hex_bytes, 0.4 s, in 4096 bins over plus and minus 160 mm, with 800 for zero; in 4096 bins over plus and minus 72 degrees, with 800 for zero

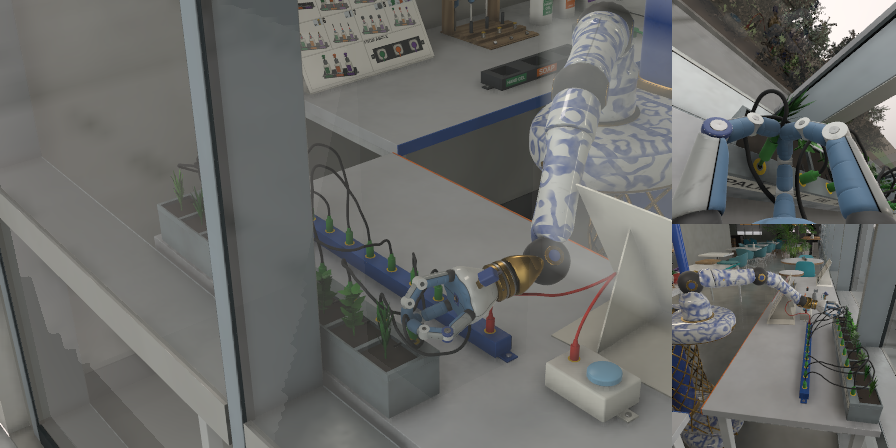R 58 882 1347, -90 12 -41, -43 -24 87, 2, tips 0 -13 133, 2 2 134, -9 6 131. Base. Camera 1013, -2 47 88, 100 5 0

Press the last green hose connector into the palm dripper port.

800800800800800800FFF8007E182083981D83A7C781D82D800800800
